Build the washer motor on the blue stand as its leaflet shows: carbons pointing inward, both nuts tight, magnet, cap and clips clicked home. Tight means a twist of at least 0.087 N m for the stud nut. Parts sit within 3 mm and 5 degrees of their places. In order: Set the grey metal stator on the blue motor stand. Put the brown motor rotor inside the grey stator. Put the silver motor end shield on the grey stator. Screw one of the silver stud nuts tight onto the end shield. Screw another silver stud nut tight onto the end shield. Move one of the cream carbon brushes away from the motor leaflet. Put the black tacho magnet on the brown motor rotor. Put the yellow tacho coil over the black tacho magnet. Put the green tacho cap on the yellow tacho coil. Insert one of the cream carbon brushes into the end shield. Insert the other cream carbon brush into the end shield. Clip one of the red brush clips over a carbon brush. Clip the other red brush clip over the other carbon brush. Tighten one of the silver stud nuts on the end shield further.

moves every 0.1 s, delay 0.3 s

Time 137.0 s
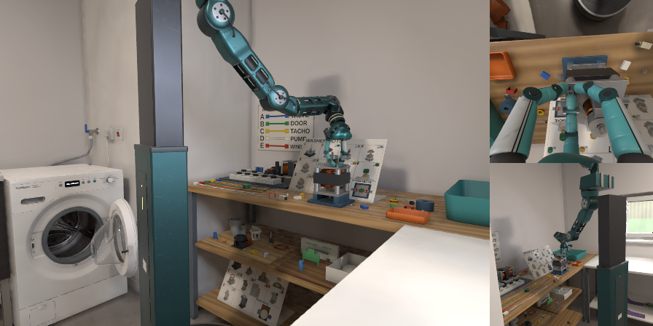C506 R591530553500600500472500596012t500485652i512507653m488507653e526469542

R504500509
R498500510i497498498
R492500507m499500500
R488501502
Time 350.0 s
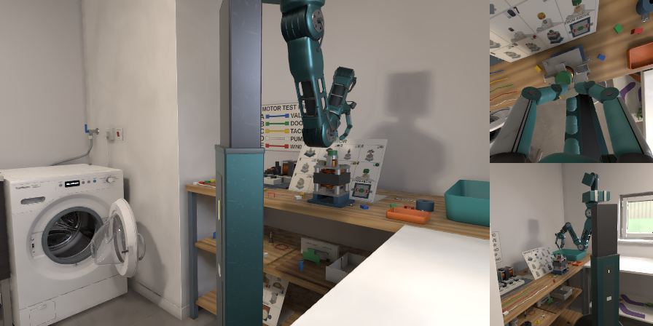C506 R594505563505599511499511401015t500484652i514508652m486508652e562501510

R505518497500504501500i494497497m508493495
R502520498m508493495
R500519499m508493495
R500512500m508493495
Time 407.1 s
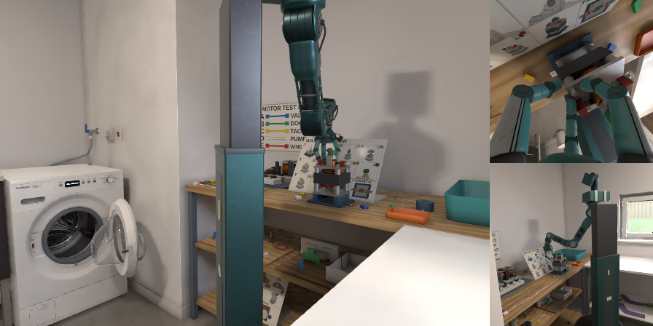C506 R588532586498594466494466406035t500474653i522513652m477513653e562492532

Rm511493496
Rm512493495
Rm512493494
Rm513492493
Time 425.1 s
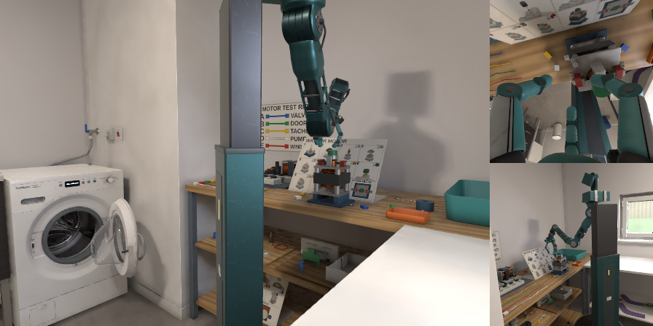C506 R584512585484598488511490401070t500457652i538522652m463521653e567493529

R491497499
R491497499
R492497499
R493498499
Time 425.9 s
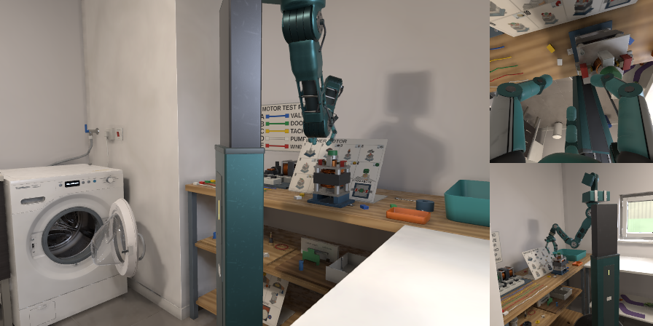C506 R578510584484598488511490401070t500457652i538522652m463521653e564493529

hold
hold
hold
hold
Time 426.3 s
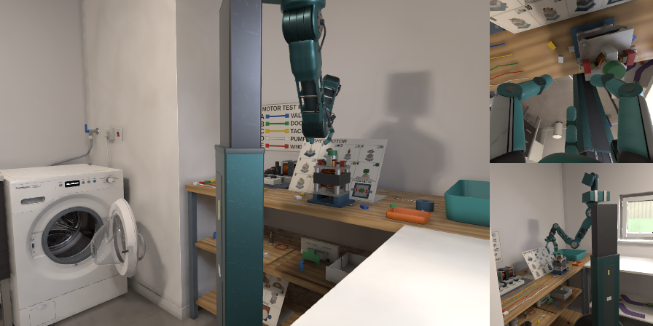C506 R575509583484598488511490401070t500457652i538522652m463521653e563494529

hold
hold
hold
hold
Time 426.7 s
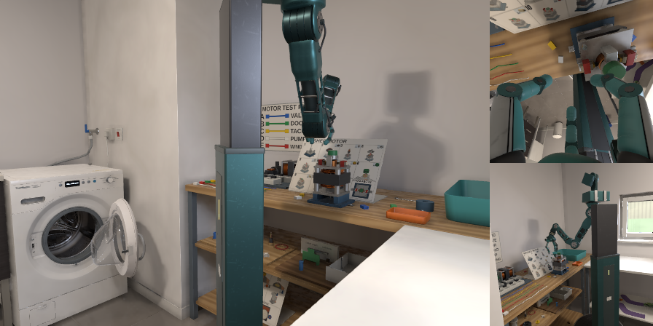C506 R575509584484598488511490401070t500457652i538522652m463521653e563494529

hold
hold
hold
hold
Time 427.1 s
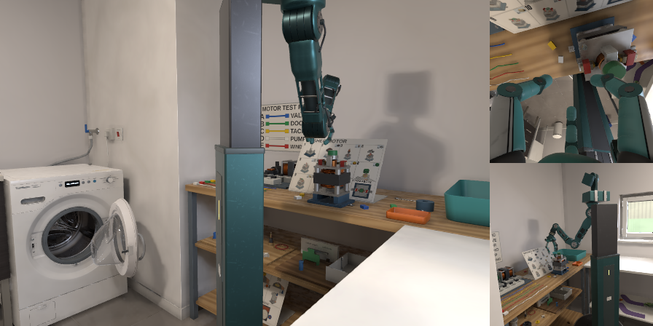C506 R575509584484598488511490401070t500457652i538522652m463521653e563494529

done
